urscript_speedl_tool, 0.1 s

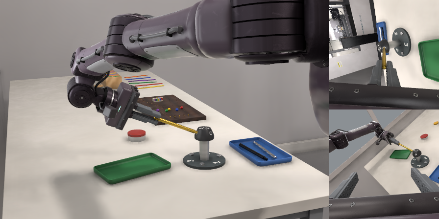R 376 166 977, -95 29 14, 26 42 87, 110. L -34 331 1136, 86 42 28, -46 89 7, 9. Camera 477, -1 26 96, 100 2 0

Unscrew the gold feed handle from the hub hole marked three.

speedl(in_tool([0.000, 0.000, 0.000, 0.00, 0.00, 0.00]), a=5) # right
rq_move(0) # right
speedl(in_tool([0.000, -0.003, 0.007, 0.02, 0.05, -1.39]), a=5) # left
rq_move(255) # left
